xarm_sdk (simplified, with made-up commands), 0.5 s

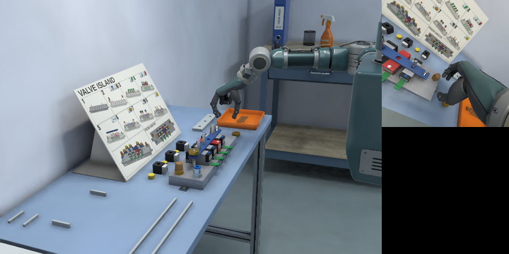R 550 -402 112, 1 1 -100, 100 10 1, 42, tips 15 18 124, 24 75 125, 7 75 125, -10 40 66, -22 39 59. Base. Camera 51 859 556, 42 -84 -34, -89 -45 -1
arm.set_servo_cartesian([550.1, -401.9, 111.9, 179.5, -0.4, 95.6])
arm.set_gripper_position(368)
arm.move_thumb(15.1, 18.5, 124.3)
arm.move_index(23.8, 75.2, 125.4)
arm.move_middle(6.6, 74.9, 125.4)
arm.move_ring(-9.8, 40.1, 66.0)
arm.move_little(-21.6, 39.4, 59.4)
base.move(0.0, 0.0, 0.0)

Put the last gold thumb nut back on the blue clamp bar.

arm.set_servo_cartesian([543.3, -482.4, 58.2, 179.4, -0.2, 95.5])
arm.set_gripper_position(367)
arm.move_thumb(15.2, 18.3, 124.3)
arm.move_index(23.7, 74.5, 125.4)
arm.move_middle(6.6, 74.1, 125.3)
arm.move_ring(-9.8, 40.1, 65.9)
arm.move_little(-21.4, 39.6, 59.3)
base.move(-0.1, -0.1, 0.0)
